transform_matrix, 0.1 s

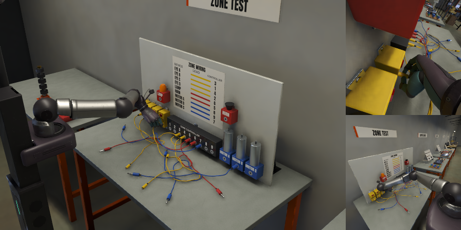R 698 11 51, 38 -2 -92, -5 -100 0, 0, tips 15 36 106, 18 56 108, 7 45 62, -11 43 56, -22 42 50. Base. Camera -443 -1529 1077, 56 70 -45, 77 -64 -2
matrix: 0.922 -0.052 0.385 0.698 -0.046 -0.999 -0.024 0.011 0.385 0.005 -0.923 0.051; gripper: 0.000; thumb: 0.015 0.036 0.106; index: 0.018 0.056 0.108; middle: 0.007 0.045 0.062; ring: -0.011 0.043 0.056; little: -0.022 0.042 0.050
base: 0.000 0.000 0.000

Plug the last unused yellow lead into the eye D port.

matrix: 0.921 -0.049 0.386 0.702 -0.044 -0.999 -0.023 0.012 0.387 0.004 -0.922 0.052; thumb: 0.021 0.057 0.092; index: 0.024 0.035 0.093
